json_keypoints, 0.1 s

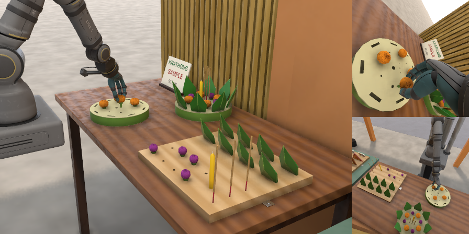R 446 144 72, 13 -12 -98, 72 70 0, 27, tips 12 18 104, 18 58 105, 4 59 105. Base. Camera -55 -1094 507, 48 80 -36, 86 -51 0
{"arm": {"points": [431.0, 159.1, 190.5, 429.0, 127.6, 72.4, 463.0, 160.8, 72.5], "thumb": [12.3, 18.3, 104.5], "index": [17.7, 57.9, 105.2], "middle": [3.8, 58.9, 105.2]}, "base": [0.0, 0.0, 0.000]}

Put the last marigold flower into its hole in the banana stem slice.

{"arm": {"points": [431.3, 159.8, 188.4, 434.3, 133.6, 70.2, 457.5, 156.4, 70.2], "thumb": [12.0, 22.5, 103.9], "index": [17.1, 56.4, 105.1], "middle": [3.9, 56.2, 104.4]}, "base": [0.1, 0.0, 0.000]}
